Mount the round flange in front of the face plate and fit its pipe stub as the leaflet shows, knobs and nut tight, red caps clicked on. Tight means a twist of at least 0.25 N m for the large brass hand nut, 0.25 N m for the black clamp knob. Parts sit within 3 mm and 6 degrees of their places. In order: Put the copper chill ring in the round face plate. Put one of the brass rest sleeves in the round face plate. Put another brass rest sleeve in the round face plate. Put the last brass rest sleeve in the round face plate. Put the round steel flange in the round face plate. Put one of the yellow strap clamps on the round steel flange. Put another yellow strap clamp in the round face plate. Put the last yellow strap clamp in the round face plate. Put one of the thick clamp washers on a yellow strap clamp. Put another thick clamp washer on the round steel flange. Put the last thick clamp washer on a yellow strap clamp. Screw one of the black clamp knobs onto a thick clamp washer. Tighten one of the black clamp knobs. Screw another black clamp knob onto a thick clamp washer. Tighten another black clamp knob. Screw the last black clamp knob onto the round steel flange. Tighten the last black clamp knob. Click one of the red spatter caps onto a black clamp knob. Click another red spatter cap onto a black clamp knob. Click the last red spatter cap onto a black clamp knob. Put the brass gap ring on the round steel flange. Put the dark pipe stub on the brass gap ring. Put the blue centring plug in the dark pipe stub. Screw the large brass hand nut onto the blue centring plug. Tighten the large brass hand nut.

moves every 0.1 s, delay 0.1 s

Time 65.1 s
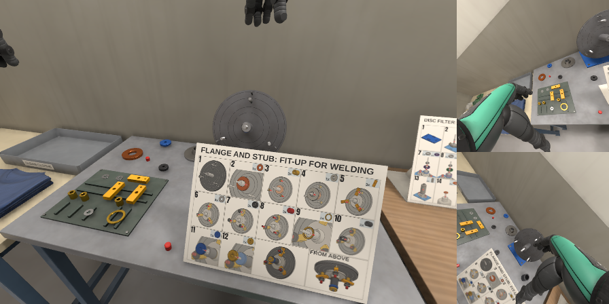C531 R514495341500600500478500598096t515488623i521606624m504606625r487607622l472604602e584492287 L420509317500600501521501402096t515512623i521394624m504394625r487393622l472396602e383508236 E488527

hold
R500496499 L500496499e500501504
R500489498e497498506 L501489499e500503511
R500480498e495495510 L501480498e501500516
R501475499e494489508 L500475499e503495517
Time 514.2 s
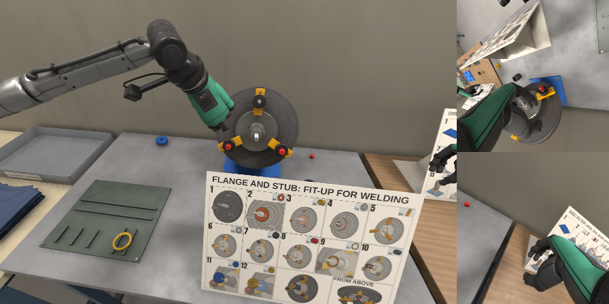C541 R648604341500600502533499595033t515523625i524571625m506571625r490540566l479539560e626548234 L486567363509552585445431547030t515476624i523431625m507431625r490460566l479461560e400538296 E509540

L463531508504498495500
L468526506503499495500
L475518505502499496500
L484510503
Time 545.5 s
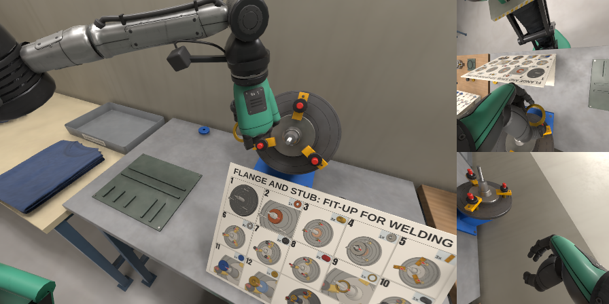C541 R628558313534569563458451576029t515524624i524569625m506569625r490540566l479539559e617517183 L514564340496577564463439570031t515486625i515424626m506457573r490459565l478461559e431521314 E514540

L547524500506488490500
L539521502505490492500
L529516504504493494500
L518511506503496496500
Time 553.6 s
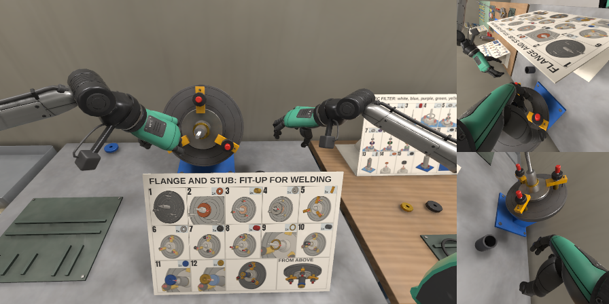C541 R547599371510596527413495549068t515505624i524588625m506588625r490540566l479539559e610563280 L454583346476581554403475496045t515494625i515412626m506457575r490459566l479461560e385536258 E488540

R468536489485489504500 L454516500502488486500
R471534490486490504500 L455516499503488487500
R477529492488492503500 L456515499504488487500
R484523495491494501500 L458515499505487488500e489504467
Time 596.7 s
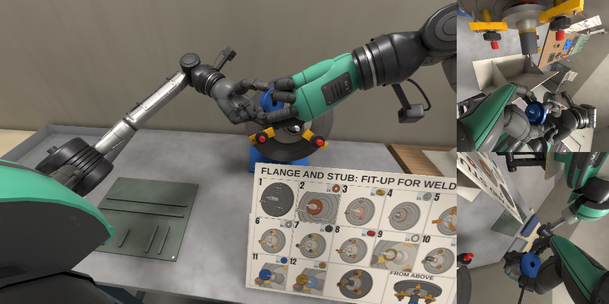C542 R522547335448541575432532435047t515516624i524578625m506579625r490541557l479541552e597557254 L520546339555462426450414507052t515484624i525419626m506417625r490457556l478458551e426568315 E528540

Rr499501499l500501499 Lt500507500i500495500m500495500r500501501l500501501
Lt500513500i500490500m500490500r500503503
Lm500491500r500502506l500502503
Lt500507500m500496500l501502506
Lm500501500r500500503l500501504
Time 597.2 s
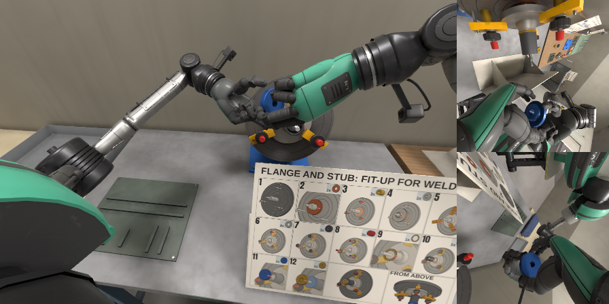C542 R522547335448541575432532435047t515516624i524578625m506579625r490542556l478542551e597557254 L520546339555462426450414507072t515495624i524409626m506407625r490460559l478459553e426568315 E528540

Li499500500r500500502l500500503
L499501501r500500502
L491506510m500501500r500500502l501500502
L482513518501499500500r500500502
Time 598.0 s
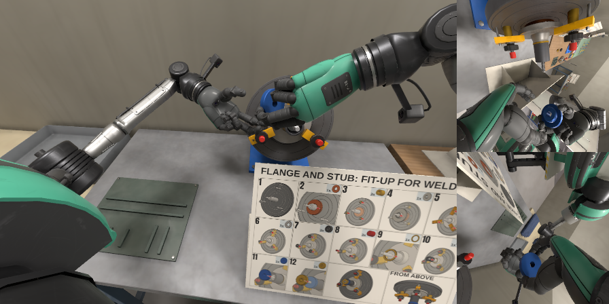C542 R522547335448541575432532434047t515516624i524578625m506579625r490542556l478542551e597557254 L507557342557468424450413499075t515498624i523408626m506408625r490460566l478461560e415568309 E528540

R506498499501504497500 L464537484510500501500
R513498500501508494500 L465537484511500500500
R520501508502511492500 L465537484512501500500e468483478
R523505516503513491500 L466538485513502501500
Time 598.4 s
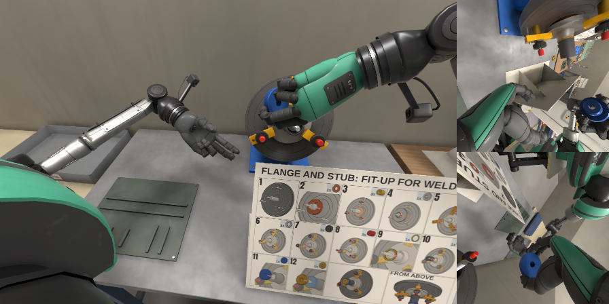C542 R526546335456542579429537440047t515516624i524578625m506579625r490542556l478542551e600555253 L492574335558480421451414486075t515498624i523408626m506409625r490460566l478461560e401564299 E528540

R524508519503514489500 L467536487512502501500
R522511518503514489500 L470533488509502500500
R518518511502514488500 L476526491506502500500
R514523503502513488500 L482519494
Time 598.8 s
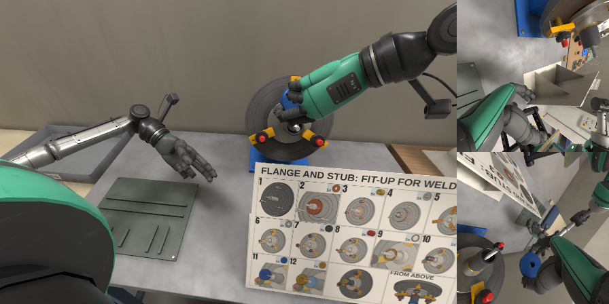C542 R536551343479544587425551457047t515516624i524578625m506579625r490542556l478542551e602552251 L479589330556493417451417474075t515498624i523408626m506409625r490460566l478461560e393557293 E528540

R508527495501512487500 L490510497
R505529490500511488500
R502525490500509490500
R502520493500506492500
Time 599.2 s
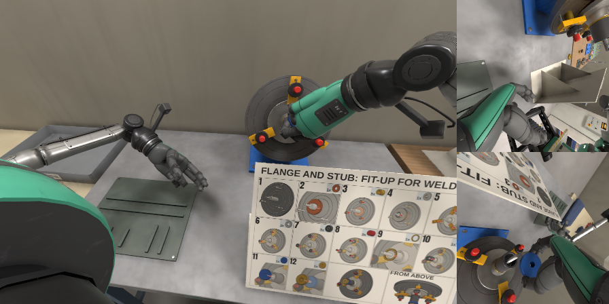C542 R540562341502544590429564470047t515516624i524578625m506579625r490542556l478542551e604553249 L475593329555494417451417473075t515498624i523408626m506409625r490460566l478461560e392556292 E528540

R501513499500504495500
R501508503
R500504503500501499500
R500501502
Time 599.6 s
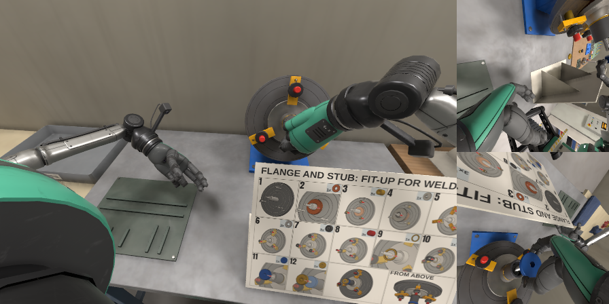C542 R541568341510544589432569474047t515516624i524578625m506579625r490542556l478542551e604554249 L476593329555494417451417473075t515498624i523408626m506409625r490460566l478461560e392556292 E528540

hold
L500500500
hold
hold
hold
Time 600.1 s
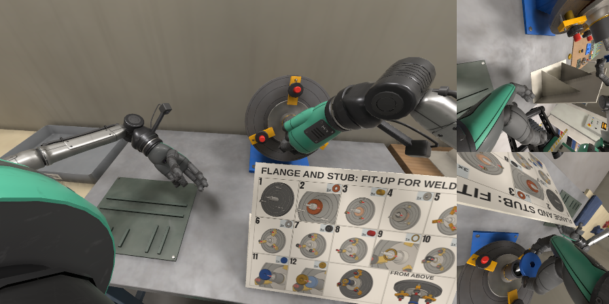C542 R541568342510544589432569474047t515516624i524578625m506579625r490542556l478542551e604554249 L476593329555494417451417474075t515498624i523408626m506409625r490460566l478461560e392556292 E528540

R500501500500502499500
R499502501500504498500
R499501501500504498500
R499501501
R500502502499501500500
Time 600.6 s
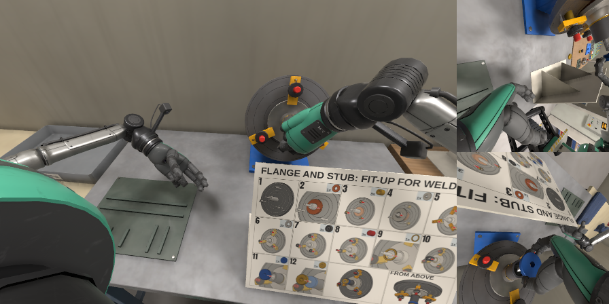C542 R541568342515543589433571477047t515516624i524578625m506579625r490542556l478542551e603553250 L476593329555494417451417474075t515498624i523408626m506409625r490460566l478461560e393556292 E528540

R501503504
R501502505
R500502504
R500501503
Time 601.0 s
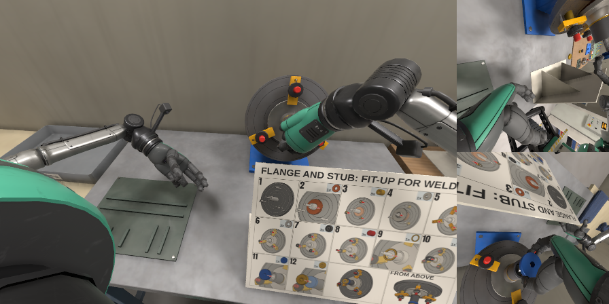C542 R541569344516544588433570477047t515516624i524578625m506579625r490542556l478542551e602554251 L476593329555494417451417474075t515498624i523408626m506409625r490460566l478461560e392556292 E528540

hold
R500500501
hold
hold
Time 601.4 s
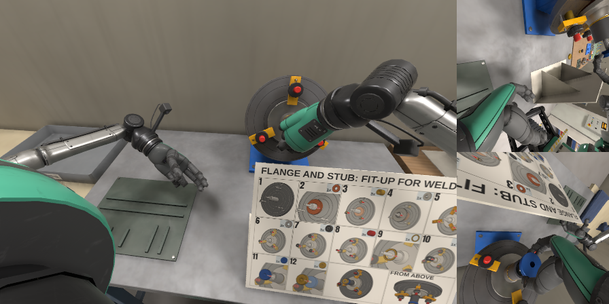C542 R541570345516544588433570477047t515516624i524578625m506579625r490542556l478542551e601554252 L476593329555494417451417474075t515498624i523408626m506409625r490460566l478461560e392556292 E528540

hold
R501503507
R502506514
R502507515
R502506513
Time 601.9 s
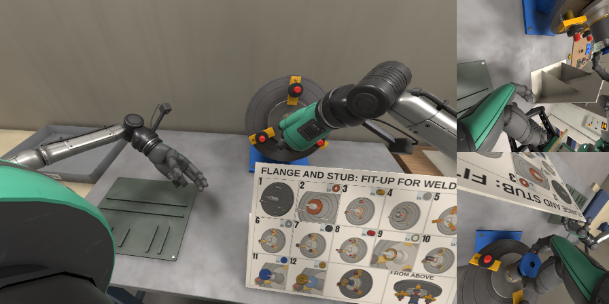C542 R542572348515544588433570477047t515516624i524578625m506579625r490542556l478542551e600554253 L476593329555494417451417473075t515498624i523408626m506409625r490460566l478461560e392556292 E528540

R502504510
R501503507
R501502505
R501502505
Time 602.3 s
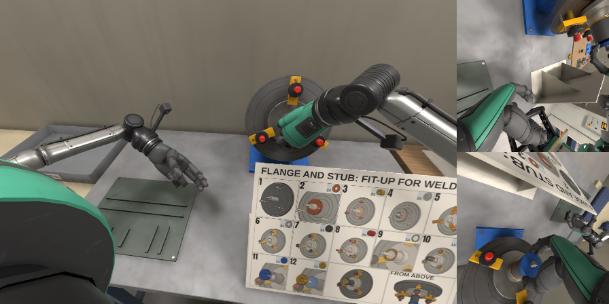C542 R543574352515544588433570477047t515516624i524578625m506579625r490542556l478542551e598554255 L476593329555494417451417474075t515498624i523408626m506409625r490460566l478461560e392556292 E528540

R501502505
R500501503
R500500501
hold
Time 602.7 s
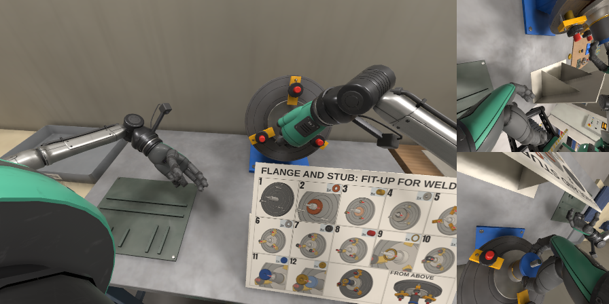C542 R543574354515544588433570477047t515516624i524578625m506579625r490542556l478542551e598554255 L476593329555494417451417473075t515498624i523408626m506409625r490460566l478461560e392556292 E528540

hold
E492499
E468497
E435493
E404490
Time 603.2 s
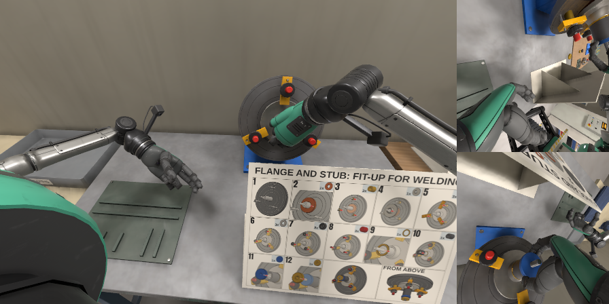C541 R530575358506544589435570470047t515516624i524578625m506579625r490542556l478542551e594555265 L465593326563494423454417469075t515498624i523408626m506409625r490460566l478461560e386557281 E522539

E386487
E388488
E409490
E443494
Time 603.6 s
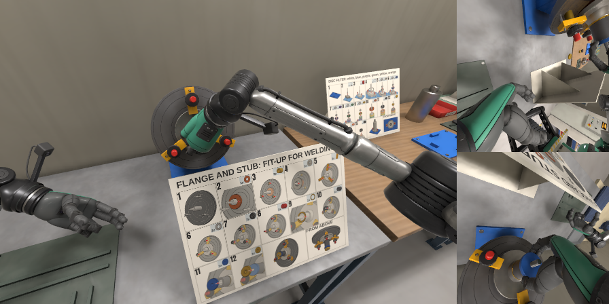C538 R470576357466544583455570444047t515516624i524578625m506579625r490542556l478542551e568556302 L426594300591494459473417452075t515498624i523408626m506409625r490460566l478461560e375558225 E496537

hold
R499500501
hold
hold
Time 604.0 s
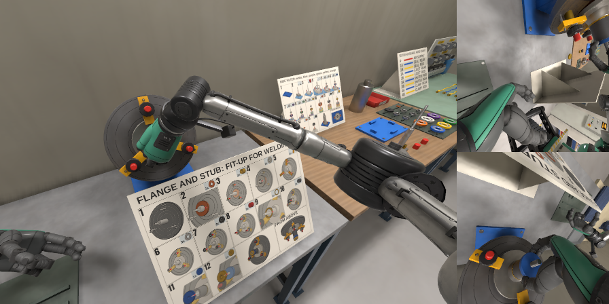C538 R457576353458544579461570440048t515515624i524578625m506579625r490543556l478542551e561556308 L419594292594494468477417449075t515498624i523408626m506409625r490460566l478461560e376558212 E490536

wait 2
Rt501518497i499491499m500490498r500501500
Rt500505500i500497500m500497500
Rt500499500i500501500m500501500r500499500
Rt500499500i500501500m500501500r500499500
Rt500499500i500502500m500502500
Rt500498500i500502500m500502500
Rt500493500i499506500m500506500r500500502l500499501
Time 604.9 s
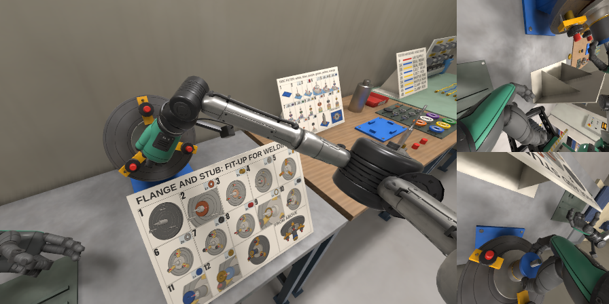C538 R457576353458544579461570440053t516513624i525581626m506582625r490542556l478542551e561556308 L419594292594494468477417449075t515498624i523408626m506409625r490460566l478461560e376558212 E490536

Rt500491500i499508500m500508500r500500504l500498504
Rt500494500i499506500m500505500r500499503l501497504
Rr500499506l501499505
R502498497
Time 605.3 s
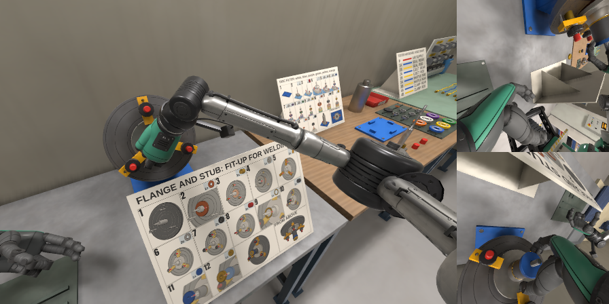C538 R457576353458544579461570440068t515505624i523588626m506589625r490540561l479539556e561556308 L419594292594494468477417449075t515498624i523408626m506409625r490460566l478461560e376558212 E490536

R509492486r500500504l500500503
R519485477499501500500r500500502e520494499
R531479483495505501500r500500502l500500502
R541476497490508502500r500500501
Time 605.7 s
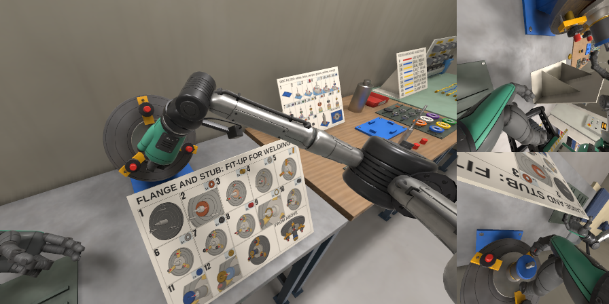C538 R464571347460546579459568440068t515505624i523589626m506589625r490540565l478539559e568554308 L419594292594494468477417449075t515498624i523408626m506409625r490460566l478461560e376558212 E490536

R545477513486511502500
R544480524484512502500
R543482530484512502500
R542482531484513502500
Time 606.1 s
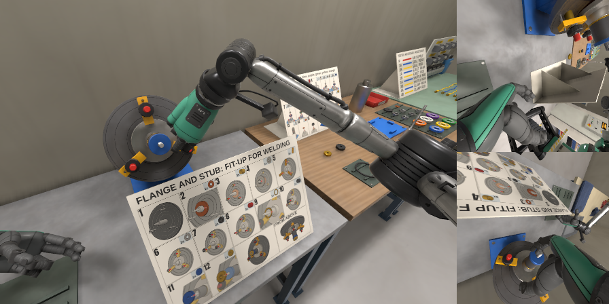C538 R483563354471561574447554434068t515505624i523589626m506588625r490540566l478539560e577551306 L419594292594494468477417449075t515498624i523408626m506409625r490460566l478461560e376558212 E490536

R541483531484513502500
R540485531484513502500
R540488530485513503500
R539491529485513503500
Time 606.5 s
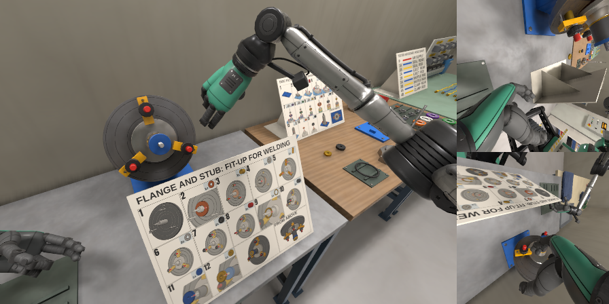C538 R500557367481576562433536435068t515505624i523589626m506588625r490540566l478539560e579546307 L419594292594494468477417449075t515498624i523408626m506409625r490460566l478461560e376558212 E490536

R537495526486514502500
R535499523487514502500
R534504520487515503500
R533508518488516503500e505495499
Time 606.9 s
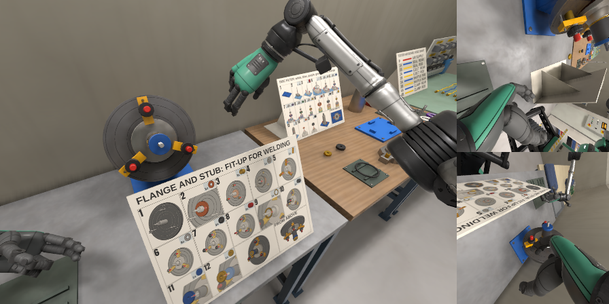C538 R516557376489587548420520444068t515505624i523589626m506588625r490540566l478539560e579544307 L419594292594494468477417449075t515498624i523408626m506409625r490460566l478461560e376558212 E490536

R531513515488516502500e507497497
R529516512489516502500
R527521509489516502500
R526525507490517502500
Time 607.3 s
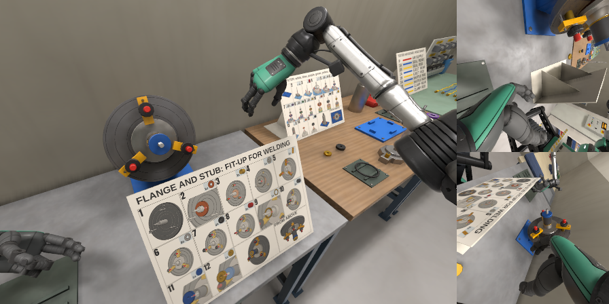C538 R528564381495594535408509462068t515505624i523589626m506588625r490540566l478539560e582544306 L419594292594494468477417449075t515498624i523408626m506409625r490460566l478461560e376558212 E490536

R524530504491517502500
R522533501491518502500
R521536498491518502500
R520538497492518502500
